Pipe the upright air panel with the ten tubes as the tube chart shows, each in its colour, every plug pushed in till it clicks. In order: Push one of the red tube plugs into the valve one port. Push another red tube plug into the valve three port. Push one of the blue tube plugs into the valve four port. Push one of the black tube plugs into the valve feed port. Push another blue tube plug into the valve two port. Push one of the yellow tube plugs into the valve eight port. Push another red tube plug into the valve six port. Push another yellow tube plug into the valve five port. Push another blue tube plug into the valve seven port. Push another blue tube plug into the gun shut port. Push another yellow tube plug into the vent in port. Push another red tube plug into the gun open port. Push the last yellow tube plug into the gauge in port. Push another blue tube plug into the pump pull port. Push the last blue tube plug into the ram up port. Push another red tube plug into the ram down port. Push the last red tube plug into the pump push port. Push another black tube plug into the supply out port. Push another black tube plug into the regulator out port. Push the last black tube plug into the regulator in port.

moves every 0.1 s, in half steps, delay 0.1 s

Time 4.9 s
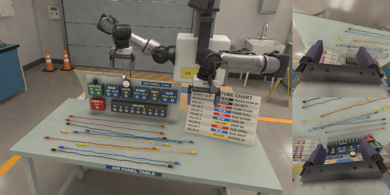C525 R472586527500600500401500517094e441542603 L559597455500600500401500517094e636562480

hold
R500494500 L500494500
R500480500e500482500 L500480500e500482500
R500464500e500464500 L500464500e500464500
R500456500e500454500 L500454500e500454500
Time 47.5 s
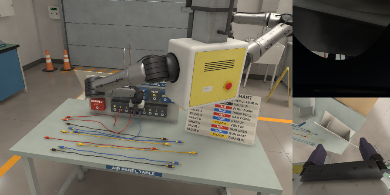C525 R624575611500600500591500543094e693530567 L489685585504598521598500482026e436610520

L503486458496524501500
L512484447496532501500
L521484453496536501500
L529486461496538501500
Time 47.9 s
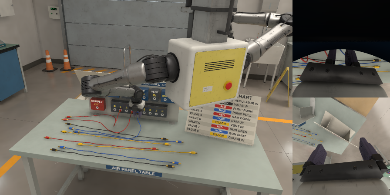C525 R624575611500600500591500543094e693530567 L491682576507598517593500463026e433607516

L536488469496536501500
L540494470498536502500e504490517
L540500470498536502500
L538502469498536502500
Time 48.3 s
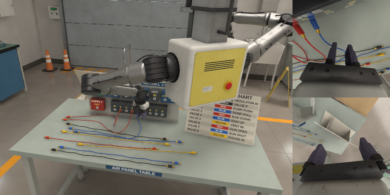C525 R624575611500600500591500543094e693530567 L500680568510599512577500436026e433604518

L538504468497536503500
L538506468497536503500
L538508468498536502500
L538510466498536502500
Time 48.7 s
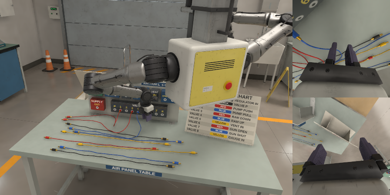C525 R624575611500600500591500543094e693530567 L507681562511599508560500420026e435605521

L537510463497536503500
L538510466497536503500
L538510466497536503500
L539510464500536502500
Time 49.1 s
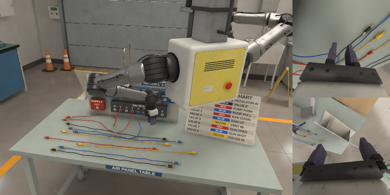C525 R624575611500600500591500543094e693530567 L515683554510599504535500406026e438607525

L541510462500536502500e526510530
L542512460499536504500
L543510463499536504500
L539510462500532502500
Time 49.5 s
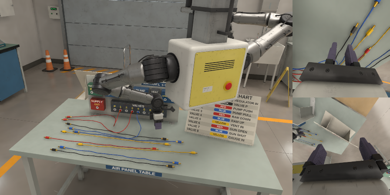C525 R624575611500600500591500543094e693530567 L524686546508600501508500400026e444610532

L531508470500524502500
L521506480500516502500
L512502490
L503500497500502500500
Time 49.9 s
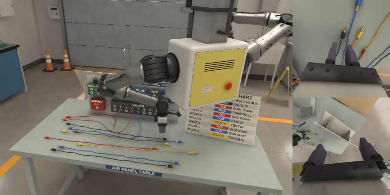C525 R624575611500600500591500543094e693530567 L530687540507600500492500400026e450613536

hold
hold
L498512502498506500494
L494528501498512500500
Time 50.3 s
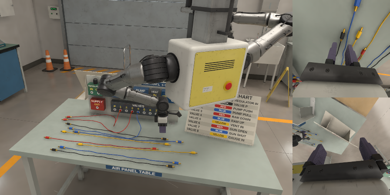C525 R624575611500600500591500543094e693530567 L530687540507600499491500400026e450614536

L492542500500512500500
L492550500500510500500
L496548501
L498540500
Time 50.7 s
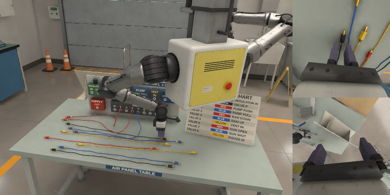C525 R624575611500600500591500543094e693530567 L528697540507600498483499401020e451616535

L500528500
L500520500
L500512500
L500506500
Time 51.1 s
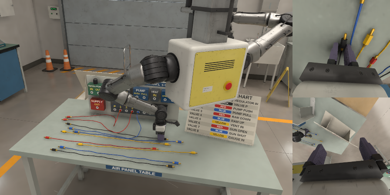C525 R624575611500600500591500543094e693530567 L528703540507600498483499401020e453619534

L500508500
hold
hold
L500506500502500500480
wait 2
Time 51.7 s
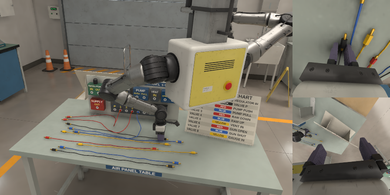C525 R624575611500600500591500543094e693530567 L528703540507600498483499401020e452619534

hold
hold
hold
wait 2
L498488502502494500500e496492501
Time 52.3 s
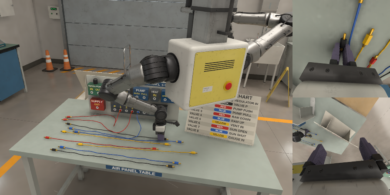C525 R624575611500600500591500543094e693530567 L528703540507600498483499402013e452619534

L493468505502486500500
L477452509500478500500
L458448515500470500500
L440456521500464500500
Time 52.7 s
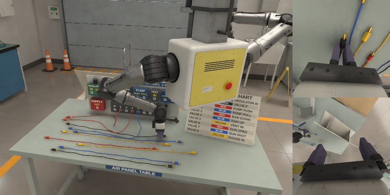C525 R624575611500600500591500543094e693530567 L525695541508600499495500400013e446614531

L429466525500464500500
L422474530500464500500
L417478531500464500500
L417482531500462500500
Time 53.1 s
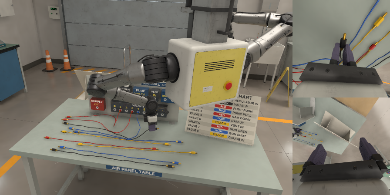C525 R624575611500600500591500543094e693530567 L509688547508600502523500403013e435606521

L420484529500462500500e463462457
L420484529500464500500
L419484531500464500500
L421484532500464500500
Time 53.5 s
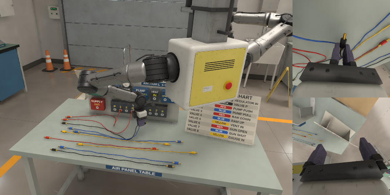C525 R624575611500600500591500543094e693530567 L494685553507600503546500411013e429600514

L424486530500464500500
L421488532500464502500
L419490533500464502500
L422492536500464500500
